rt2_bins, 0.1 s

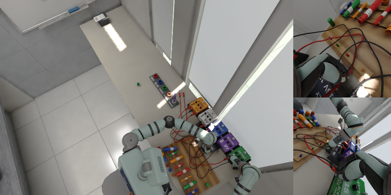R 624 -210 146, 0 0 -100, 13 99 0, 6, tips 13 30 105, 18 48 105, 4 49 104. L 555 -35 29, 0 40 -92, 12 91 40, 6, tips 13 -30 105, 17 -48 105, 3 -49 105. Base. Camera 166 -113 1509, 15 40 -90, 86 -50 -8

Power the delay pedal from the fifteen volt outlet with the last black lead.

0 128 128 128 128 128 128 255 128 128 128 128 128 128 128 128 128 129 128 128 127 129 126 255 128 128 128 129 129 127 128 128 128 128 128 128
